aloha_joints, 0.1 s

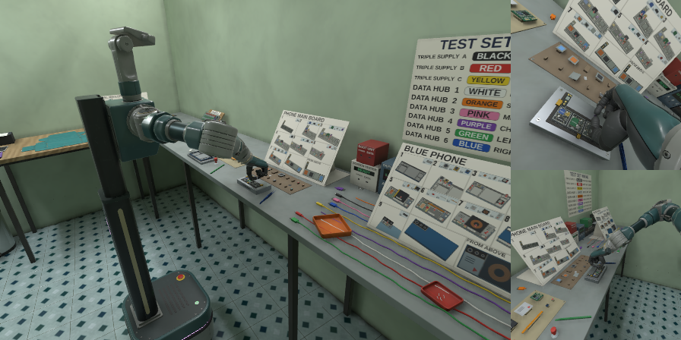R joints 95 77 -121 130 -148 52 -102, 454 -245 33, 5 2 -100, 100 -1 5, 0, tips 18 36 106, 18 56 108, 7 44 70, -10 41 63, -21 40 56. Torso joints 694. Base. Camera -192 -1189 565, 51 76 -39, 82 -58 -5
[1.659, 1.347, -2.115, 2.263, -2.589, 0.903, -1.784, 0.00, 0.018, 0.036, 0.106, 0.018, 0.056, 0.108, 0.007, 0.044, 0.070, -0.010, 0.041, 0.063, -0.021, 0.040, 0.056, 0.694, 0.000, 0.000, 0.000]

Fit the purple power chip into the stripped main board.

[1.632, 1.332, -2.114, 2.314, -2.634, 0.951, -1.725, 0.00, 0.018, 0.039, 0.105, 0.019, 0.055, 0.108, 0.007, 0.044, 0.070, -0.010, 0.041, 0.063, -0.021, 0.040, 0.056, 0.693, 0.000, 0.000, 0.000]
